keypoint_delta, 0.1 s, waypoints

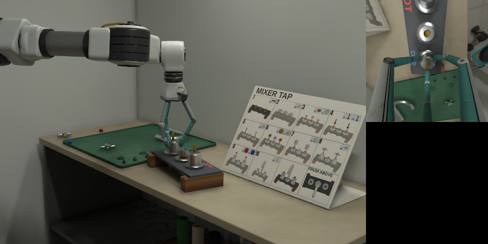R -28 484 1708, 0 100 0, -100 0 7, 37, tips 0 -24 198, 22 13 199, -22 13 199. Base. Camera 571, 0 24 97, 100 -1 0

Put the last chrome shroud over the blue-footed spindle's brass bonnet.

R500500499508499501493499502t500495500i504502500m496503500 B500500500
